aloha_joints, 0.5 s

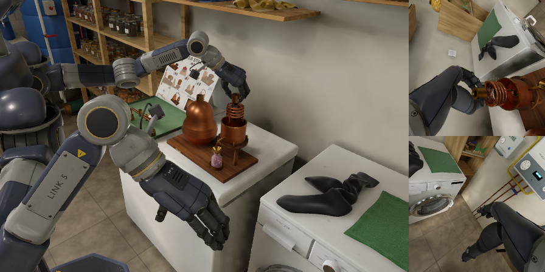R joints 102 79 -43 109 67 -106 34, 312 -529 316, 5 1 -100, 71 -70 3, 96, tips 15 -12 123, 21 106 124, 4 106 125, -13 107 122, -28 104 102. L joints -9 90 -48 36 47 -69 -28, 716 -57 298, 38 22 -90, -55 84 -3, 21, tips 16 -28 124, 24 -64 125, 5 -63 125, -10 -43 56, -22 -42 51. Torso joints 600. Base. Camera 169 -837 712, 40 75 -53, 89 -46 2
[-0.150, 1.575, -0.841, 0.635, 0.815, -1.198, -0.489, 0.22, 0.016, -0.028, 0.124, 0.024, -0.064, 0.125, 0.005, -0.063, 0.125, -0.010, -0.043, 0.056, -0.022, -0.042, 0.051, 1.781, 1.383, -0.756, 1.898, 1.161, -1.853, 0.588, 1.00, 0.015, -0.012, 0.123, 0.021, 0.106, 0.124, 0.004, 0.106, 0.125, -0.013, 0.107, 0.122, -0.028, 0.104, 0.102, 0.600, 0.000, 0.000, 0.000]

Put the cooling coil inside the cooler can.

[-0.144, 1.549, -0.844, 0.655, 0.805, -1.185, -0.480, 0.06, 0.019, -0.057, 0.113, 0.021, -0.048, 0.119, 0.006, -0.050, 0.119, -0.010, -0.044, 0.055, -0.021, -0.042, 0.051, 1.782, 1.382, -0.756, 1.898, 1.161, -1.853, 0.588, 1.00, 0.015, -0.012, 0.123, 0.021, 0.106, 0.124, 0.004, 0.106, 0.125, -0.013, 0.107, 0.122, -0.028, 0.104, 0.102, 0.600, 0.000, 0.000, 0.000]
